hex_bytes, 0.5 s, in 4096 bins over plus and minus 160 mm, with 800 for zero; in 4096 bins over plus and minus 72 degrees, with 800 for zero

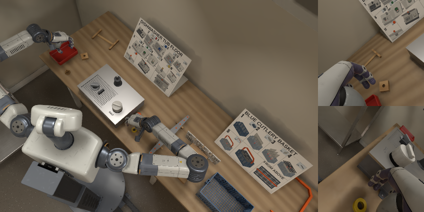R -33 1431 511, 0 100 0, -83 0 56, 68, tips 15 6 124, 24 88 126, 7 88 126, -10 40 66, -21 39 60. L -437 1260 919, 0 100 0, -74 0 -67, 46, tips 15 -16 124, 24 -78 125, 6 -77 125, -10 -40 66, -21 -39 59. Base. Camera 1478, 7 91 41, 100 -8 0

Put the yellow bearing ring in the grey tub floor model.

7FC80391B80080080084880088E8027FA76B800800769800800800800800800800800800800800800800851800800800800800800800800800800800800800800800800800800
